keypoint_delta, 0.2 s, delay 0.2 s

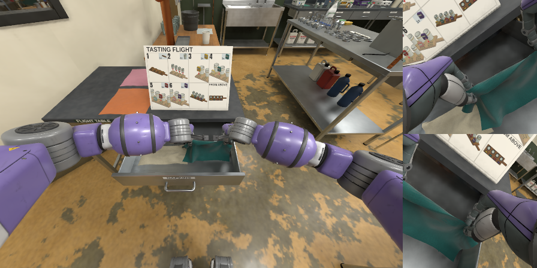R 112 505 375, 0 100 -1, -1 1 100, 0, tips 17 43 123, 21 59 124, 4 50 125, -13 52 121. L -53 504 373, 0 100 -1, 1 -1 -100, 0, tips 16 -39 125, 22 -52 126, 4 -48 126, -13 -47 122. Base. Head 0 50. Camera 1330, 0 77 64, 100 0 0

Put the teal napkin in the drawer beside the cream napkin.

R500513529500498492500500492t499503499i500499500m500497499 L500513530499499487499501496t501485495i499509496m500505497r500500500 B500500500
